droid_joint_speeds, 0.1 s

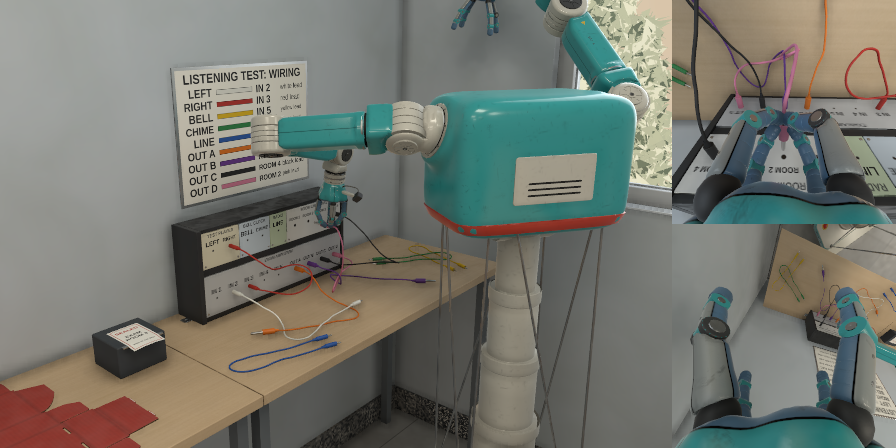R joints 136 27 -87 29 124 -115 -62, 480 -90 1488, 14 10 -98, -17 98 7, 126, tips 0 -73 123, 72 0 123, 0 72 123, -72 0 123. L joints 49 78 -64 119 70 -75 46, 391 368 958, 11 7 -99, -98 17 -10, 7, tips 0 6 120, 7 0 121, 0 -14 123, -14 0 123. Torso joints 549. Base. Camera -1316 776 1485, 93 -23 -29, -24 -97 -1

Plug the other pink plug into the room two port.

[0.00, 0.00, 0.00, 0.00, 0.00, 0.00, 0.00, 0.00, 0.000, 0.000, 0.000, 0.000, 0.000, 0.000, 0.000, 0.000, 0.000, 0.000, 0.000, 0.000, -0.03, 0.03, 0.02, -0.07, -0.03, 0.10, -0.06, 1.00, 0.000, 0.000, 0.000, 0.000, 0.000, 0.000, 0.000, 0.000, 0.000, 0.000, 0.000, 0.000, 0.000, 0.000, 0.000, 0.00]
